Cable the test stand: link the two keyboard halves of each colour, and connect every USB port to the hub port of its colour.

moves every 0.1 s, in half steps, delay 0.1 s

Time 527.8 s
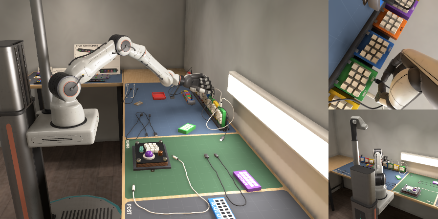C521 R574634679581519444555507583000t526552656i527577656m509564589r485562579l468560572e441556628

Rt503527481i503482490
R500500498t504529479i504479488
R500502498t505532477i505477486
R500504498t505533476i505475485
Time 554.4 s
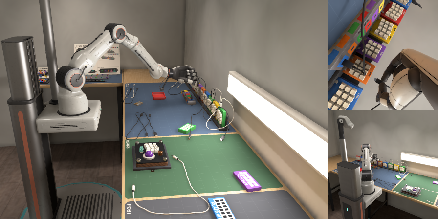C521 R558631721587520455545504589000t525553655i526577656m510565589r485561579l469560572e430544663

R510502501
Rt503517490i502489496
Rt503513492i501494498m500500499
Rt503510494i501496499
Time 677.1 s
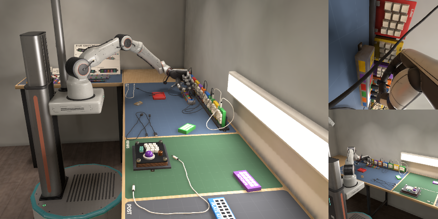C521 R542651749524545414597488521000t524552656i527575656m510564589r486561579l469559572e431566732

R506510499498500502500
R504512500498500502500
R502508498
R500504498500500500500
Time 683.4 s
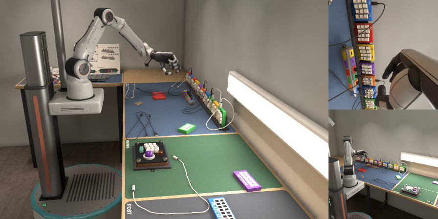C521 R517622751544561434589483543008t524545655i525588657m509562606r486557594l469555584e405523713

R473488447536502498500
R475490447538502497500
R478494448538504499500
R478494448536506502500
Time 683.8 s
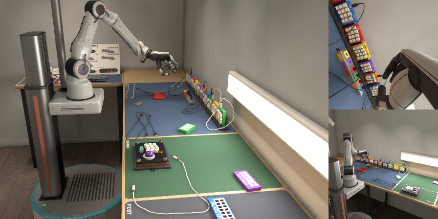C521 R512621742546576453588469536008t524545655i525588657m509562606r486557594l469555584e396514698

R480496450534508502500
R482498450534508502500
R482498450537508504500
R482498450537510504500
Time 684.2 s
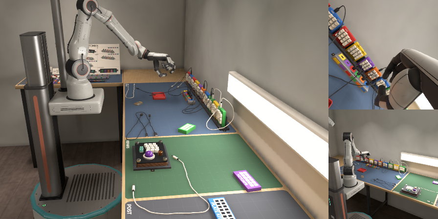C521 R507621732543586474590461522008t524545655i525588657m509562606r486557594l469555584e388509687

R484500450535512506500
R484502452533512506500
R484502452533514508500
R484502452533516508500
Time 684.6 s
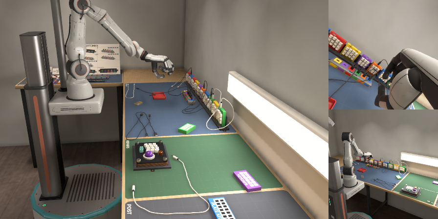C521 R503621723539592496592461504008t524545655i525588657m509562606r486557594l469555584e380507678

R486502451531516508500
R486504451531516508500
R488504451531518510500
R486506451529520511500
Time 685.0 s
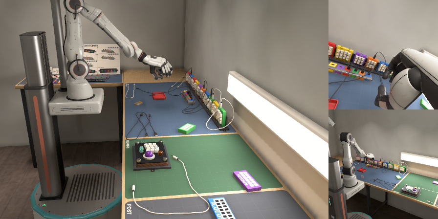C521 R500622713533593515594469484008t524545655i525588657m509562606r486557594l469555584e373507674

R488506453528520511500
R488508453528520513500
R488506451528520513500
R488508453526522513500
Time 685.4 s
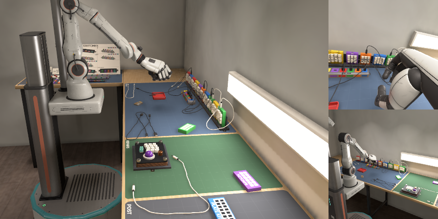C521 R497623704529590532592484464008t524545655i525588657m509562606r486557594l469555584e368507672

R488510453524524513500
R488510455524522513500
R492508469517514510500
R498506482509508505500
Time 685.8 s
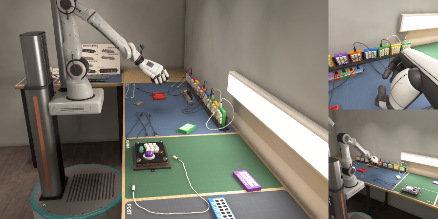C521 R494624695526585545585501448008t524545655i525588657m509562606r486557594l469555584e365507673

R498506486502506504500
R496506486502504504500
R497504488502506504500
R497502490504506503500
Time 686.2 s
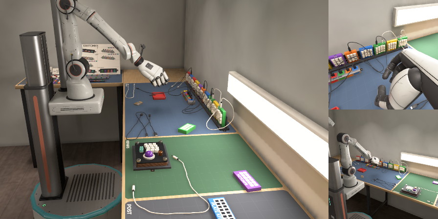C521 R493625692526584548583507444008t524545655i525588657m509562606r486557594l469555584e366507673

R497502490505506505500
R499502488505506505500
R497502488503506506500
R493504479509512509500
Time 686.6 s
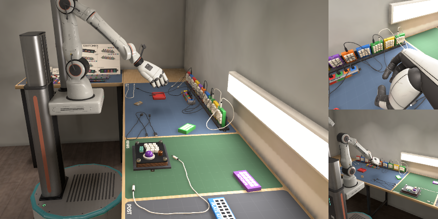C521 R493625690526582551580512441008t524545655i525588657m509562606r486557594l469555584e366507673

R491506463516520514500
R491508457520526518500
R490510455520526518500
R488510455518526518500
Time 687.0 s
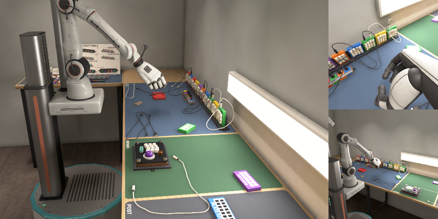C521 R491626684525579556569526433008t524545655i525588657m509562606r486557594l469555584e366507674

R488510455516528518500
R489510457516528518500
R491508457516528518500
R491508457514528518500
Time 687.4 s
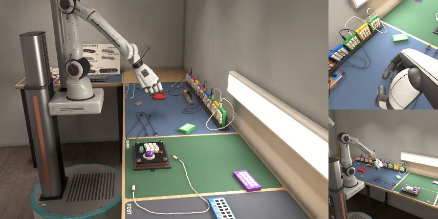C521 R489628675528574562549544425008t524545655i525588657m509562606r486557594l469555584e368507674

R491510457513528521500
R491510457511528521500
R491510457511528521500
R491508461509528521500
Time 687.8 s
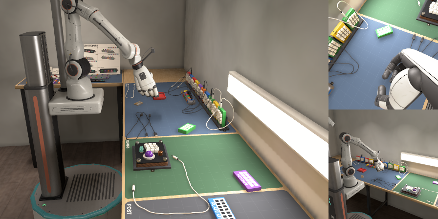C521 R487630665531571563525558422008t524545655i525588657m509562606r486557594l469555584e372507673

R491508459507530521500
R491510459505530522500
R491510459505530522500
R493510461502528520500
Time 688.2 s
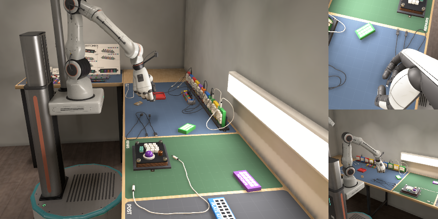C521 R484632656534572560497565424008t524545655i525588657m509562606r486557594l469555584e377507671

R493510461500530520500
R493510461499530522500
R493510461499530522500
R493510463496530521500
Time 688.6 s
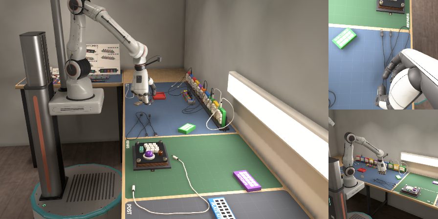C521 R483635646536577553470563429008t524545655i525588657m509562606r486557594l469555584e384508669

R493512463494530521500
R493512463492530521500
R495512462490530519500
R494512465488528520500
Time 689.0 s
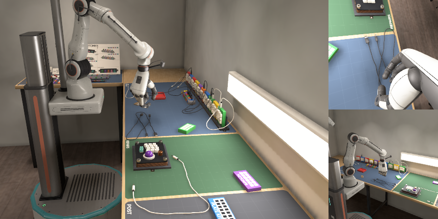C521 R481638637534584542444554437008t524545655i525588657m509562606r486557594l469555584e392509666

R494512466486528520500
R496512466486528518500
R496512464484528518500
R494514466482528518500
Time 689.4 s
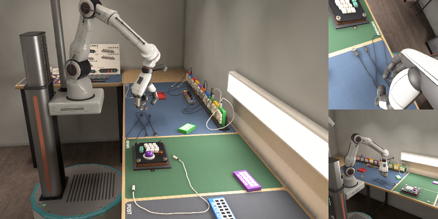C521 R479641628529592526424539448008t524545655i525588657m509562606r486557594l469555584e400512663

R494514466482528516500
R494516466480528517500
R494516466478528517500
R496516468478526515500
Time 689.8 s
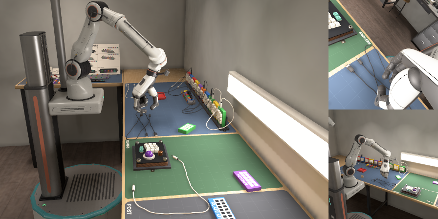C521 R477644619521598507410522461008t524545655i525588657m509562606r486557594l469555584e410517660

R496516468477524513500
R494520468477524513500
R494522466477522513500
R495516476485514508500
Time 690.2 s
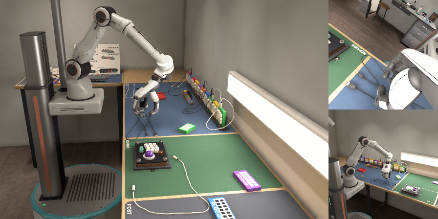C521 R476648610509599488403506477008t524545655i525588657m509562606r486557594l469555584e421523657

hold
hold
hold
R498498500
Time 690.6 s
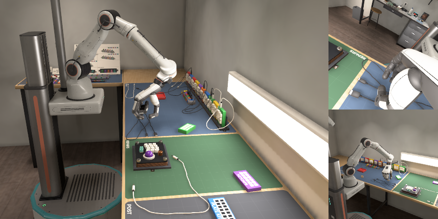C521 R475651607505598480401501483008t524545655i525588657m509562606r486557594l469555584e425526656

hold
R497504494500502500500
R496520484500504502500
R495528478502504504500
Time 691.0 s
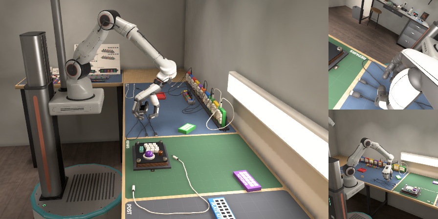C521 R475651606504598480401501484008t524545655i525588657m509562606r486557594l469555584e425527656

R496518486
R498504496500502500500
hold
hold
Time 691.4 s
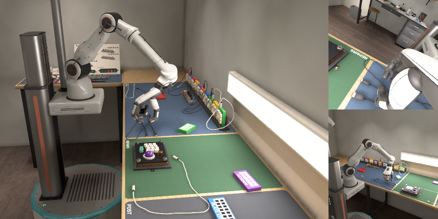C521 R475655604502598481401500486008t524545655i525588657m509562606r486557594l469555584e428530653

hold
hold
R498498502
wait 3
R500510482
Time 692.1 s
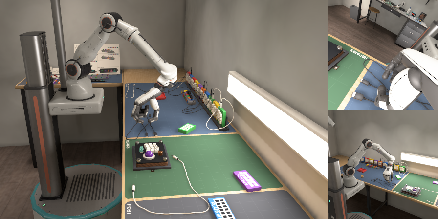C521 R475655604502598481401500486008t524545655i525588657m509562606r486557594l469555584e428530653

R502522464500500498500
R503530457
R504534463
R501536476
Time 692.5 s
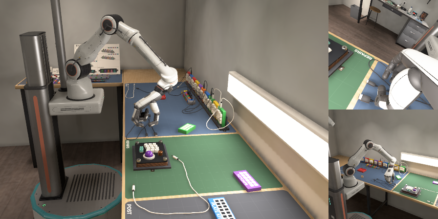C521 R475659598503598481401500486008t524545655i525588657m509562606r486557594l469555584e430533650

R499532488498500496500
R498524496
R498516500
R498512500
